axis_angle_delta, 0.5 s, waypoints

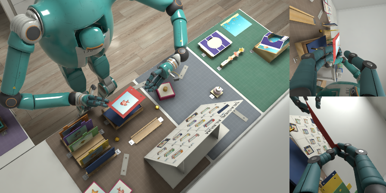R 410 -131 937, 79 33 52, -29 -54 79, 0, tips 0 -4 144, 12 5 146, -12 5 146. L 472 69 972, 8 -98 -16, -10 -17 98, 27, tips 0 25 146, 12 -20 147, -12 -20 147. Base. Camera 916 -420 2016, -34 36 -87, 65 76 6

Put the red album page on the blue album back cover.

right position: 0.0 0.0 0.0; rotation: 0.61 -0.62 -0.49 0.1; thumb: 0.0 2.0 -1.2; index: 0.0 -2.1 -1.3; middle: 0.0 -1.8 -1.0
left position: -0.3 0.4 -2.8; rotation: -0.86 0.34 -0.38 11.7; gripper: 2.1; thumb: 0.0 -0.4 -0.1; index: 0.0 0.1 -0.1; middle: 0.0 0.1 -0.1
